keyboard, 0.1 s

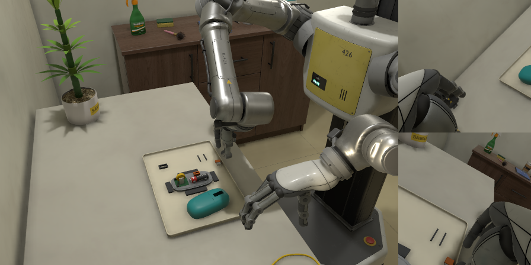R 50 636 796, -13 99 -3, -27 0 96, 12, tips 16 31 122, 18 71 124, 7 47 80, -11 43 72. L 138 545 470, -23 97 -12, 96 25 13, 104, tips 9 10 133, 25 -112 135, 6 -113 135, -11 -113 131. Camera 683, -1 58 81, 100 2 0

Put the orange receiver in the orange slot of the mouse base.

R> a4 f6 s1 j1 x1
